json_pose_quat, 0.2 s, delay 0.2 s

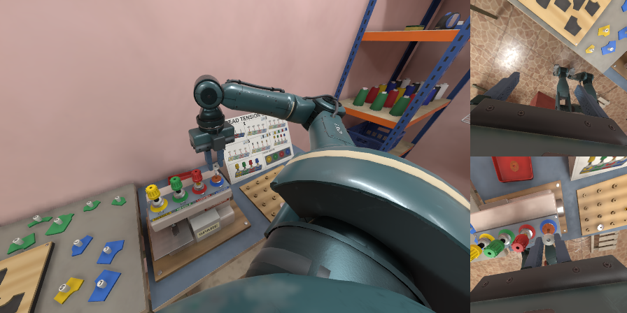R 359 -312 1038, 0 0 -100, -35 -94 0, 23. L 323 330 1112, 0 0 -100, 0 -100 0, 110. Base. Head -51 37. Camera 84 -67 1341, 50 -62 -60, -78 -63 0
{"right": {"position": [0.359, -0.312, 1.038], "rotation": [0.001, -0.984, 0.176, 0.001], "gripper": 0.023}, "left": {"position": [0.323, 0.330, 1.112], "rotation": [0.000, -1.000, 0.000, -0.001], "gripper": 0.110}, "base": [0.000, 0.000, 0.000], "head": [-0.890, 0.647]}

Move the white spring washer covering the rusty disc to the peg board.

{"right": {"position": [0.346, -0.327, 1.048], "rotation": [0.004, -0.984, 0.176, 0.005], "gripper": 0.017}, "head": [-0.888, 0.647]}
